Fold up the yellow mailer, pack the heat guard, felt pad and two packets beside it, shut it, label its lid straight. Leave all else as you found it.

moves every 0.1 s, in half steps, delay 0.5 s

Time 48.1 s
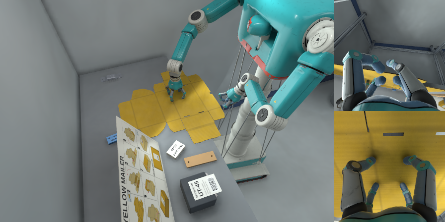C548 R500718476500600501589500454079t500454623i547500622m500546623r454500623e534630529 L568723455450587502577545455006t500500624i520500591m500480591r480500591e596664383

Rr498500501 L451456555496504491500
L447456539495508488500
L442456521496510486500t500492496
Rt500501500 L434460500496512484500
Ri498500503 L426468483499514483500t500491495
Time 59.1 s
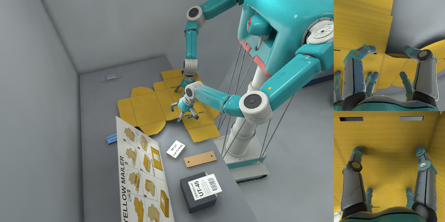C548 R516718476491600498589507454126t500427623i573500623m500573623r427500623e532629539 L506706428472595514467504406080t500547623i546500623m500454623r454500623e568632371

L498496499498500499500t500499500
hold
Ri491500504m500499501
hold
R502512501t500504502
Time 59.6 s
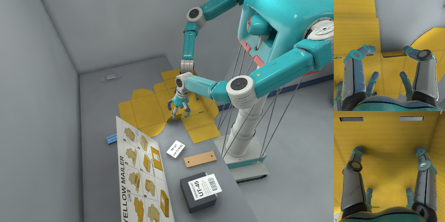C548 R516718476499600500589501454126t500427623i573500623m500573623r427500623e532629537 L501705429483598495455488412079t500546623i546500623m500454623r454500623e559627384

R501518502
R501522502i490500503 Lt500501500
R501526502
hold
hold
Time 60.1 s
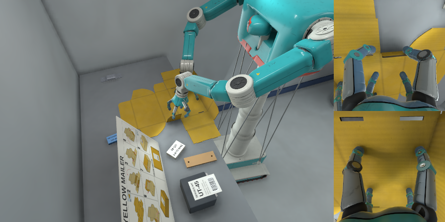C548 R516718476500600500589501454126t500427623i573500623m500573623r427500623e532629537 L501705429484598494455487412079t500546623i546500623m500454623r454500623e559627385

R501526502t500505501i489500504r501500499 Lr503500500
R501528502 Lt500499500r514500501
Ri488500504 Lr508500503
Lr508500503
Lr509500502
Ri487500504m500497500r501500501 Lr511500501
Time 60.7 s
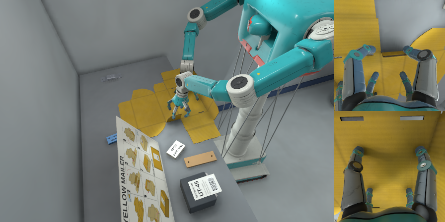C548 R516718476499600501589501454126t500427623i574500623m500573623r427500623e532630536 L501704429483598494455487412080t500547623i546500623m500454623r454500623e559627385

Lr512500500
Rt500506503i487500505m500497501 Lr513500499
Ri486500505 Lr514500498
Rm500496502r501500502 Lr514500497
Lr514500496
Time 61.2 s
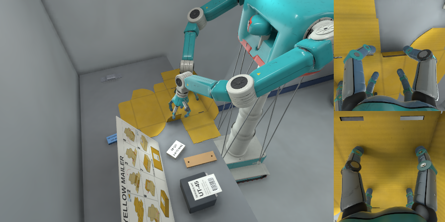C548 R516719476499600501589501454126t500427622i574500622m500574623r427500622e532630536 L502704429483598494455487412080t500547623i546500623m500454623r465500626e559627385

Lr512500496
Ri485500505m500496502r502500501
Rm500496502
Rr502500500 L496500499
Ri484500505 L494502498
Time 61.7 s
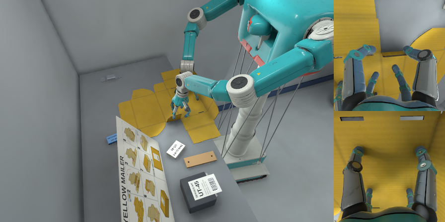C548 R516718476499600501589502454126t500427623i574500623m500574622r427500623e532630536 L502704429483598494455487412080t500547623i546500623m500454623r485500625e559627385

Rt500506502m500495502
hold
hold
Ri483500505 Lt500484500
Lt500479500
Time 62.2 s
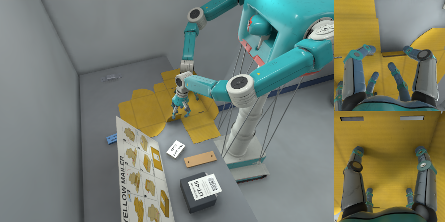C548 R516718476499600501589501454126t500427623i574500623m500573623r427500624e532630536 L501704429483598494455487412079t500547623i546500623m500454623r496500621e559627385

Ri483500506 Lt500482500
hold
Ri482500506m500494503r503500501
hold
Rt500507503
Rt500507502i482500505
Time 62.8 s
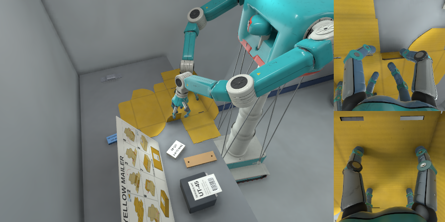C548 R516718476499600501589501454126t500427623i574500622m500573623r427500623e532630536 L501705429483598494455487412067t500534624i546500623m500454623r496500621e559627385

Ri481500505m500494502
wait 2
Rt500507503 Lt500484500
Ri480500506 Lt500483500
hold
Rt500508503m500493502
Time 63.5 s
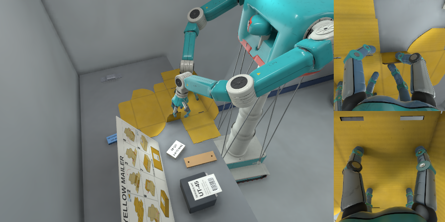C548 R516718476499600501589501454126t500427623i574500623m500573623r427500623e532630536 L501705429483598494455487412059t500526624i546500623m500454623r496500621e559627385

hold
Ri479500506
Lr502500499
hold
Lr503500498
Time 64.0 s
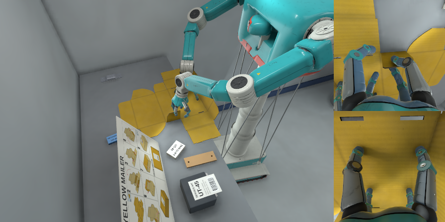C548 R516718476499600501589501454126t500427623i574500623m500573623r427500623e532630536 L501705429483598494455487412047t500514625i546500623m500454623r496500621e559627385

Ri478500506 Lr504500498
Rm500492503
hold
Rr504500502 Lt500487494r501500500
Ri477500506 Lt500478488
Rm500492504 Lr501500499
Lr503500498
Rt500509503 Lr505500497
Ri476500506m500492503 Lr508500496
Lr510500495
hold
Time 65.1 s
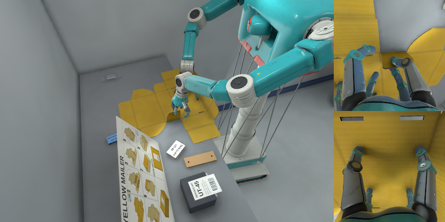C548 R516718476499600501589501454126t500427623i574500623m500573623r427500623e532630536 L501705429483598494455487412044t500511624i546500623m500454623r495500622e559627385

Rm500491503
hold
Ri475500506r504500501
Rm500491502
hold
L500500500
Rm500491503 L510496501
Ri474500506 L520492502
L527492506
Rm500491504 L529496508
L530498511
Rt500510503r504500502 L532502511
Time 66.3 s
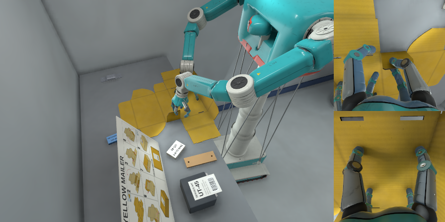C548 R516718476499600501589501454126t500427623i574500623m500573622r427500623e532630536 L501704429483598494455487412042t500509624i546500623m500454623r494500622e559627385

L532506511502500499500
Ri474500506 L532508511
L532512511
Rm500490503 L530516511
Ri473500506 L529518508
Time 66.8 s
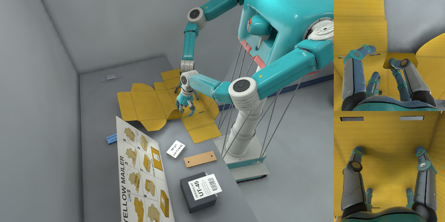C548 R516718476499600501589501455126t500427623i573500623m500573623r427500623e532630536 L508703431483598494455487412039t500507623i546500623m500454623r491500624e560627381

L529522508498500499500
L525524507496500505500
Rm500490504 L523528508497500510500
L521530506497500510500
L519530505498500508500
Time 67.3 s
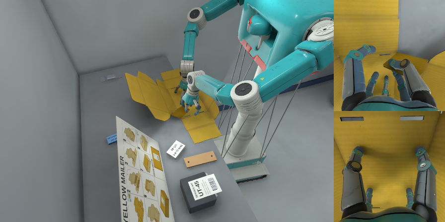C548 R516718476499600501589501455126t500427623i573500623m500573623r427500623e532630536 L515705433482598495455487412038t500505622i546500623m500454623r490500624e562629379

L512520503
R501530502i472500507
L502506501498500499500
hold
hold
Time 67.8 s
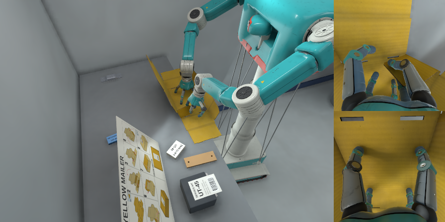C548 R516718476499600501589501455126t500427623i573500623m500573623r427500623e532630536 L521711435475596493456482412037t500504622i546500623m500454623r489500624e564633379

Ri472500506
Rm500490503 L501508498
Rt500510504 L500514500
L500518500
L501516498501498498500
